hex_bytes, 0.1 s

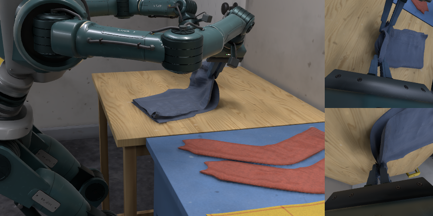R 159 323 1212, -24 84 49, -94 -7 -34, 8. L 118 323 1296, 19 84 -52, -89 -7 -44, 8. Base. Camera 1212, 1 34 94, 100 -2 0

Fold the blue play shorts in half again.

7F185B7D48068037C6F478198637E282980581AF38800800800
